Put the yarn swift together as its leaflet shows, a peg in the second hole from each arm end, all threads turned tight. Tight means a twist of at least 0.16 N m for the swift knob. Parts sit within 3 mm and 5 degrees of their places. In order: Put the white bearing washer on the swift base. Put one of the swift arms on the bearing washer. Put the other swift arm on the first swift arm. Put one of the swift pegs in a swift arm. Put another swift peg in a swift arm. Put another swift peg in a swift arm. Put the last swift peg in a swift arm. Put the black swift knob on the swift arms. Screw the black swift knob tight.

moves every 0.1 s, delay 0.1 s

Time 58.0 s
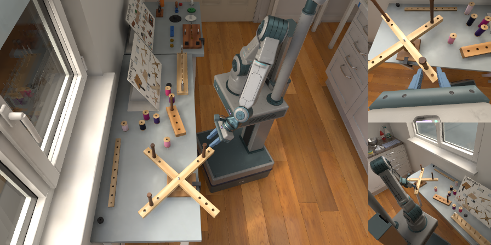C553 R530785442443582493489500599035e585664490

R482494546500520500500
R475498549500520500500
R469502550500519500500
R467504549500518500500e489500500
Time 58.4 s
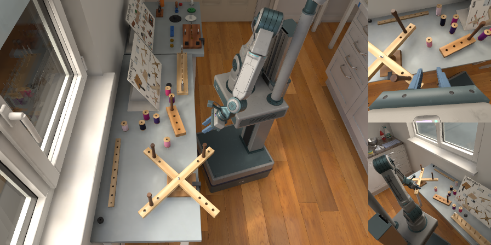C553 R520784462443582509517501599035e581661495

R466505548501517500500e488502496
R466506548501517500500e485504494
R466508549500516500500e483505491
R468509549500516500500
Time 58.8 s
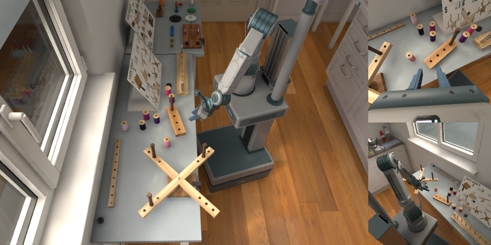C553 R506786483448582523541500591035e575662492

R470511549500516500500
R472513549500515500500
R475515548501514500500
R479517544500514501500
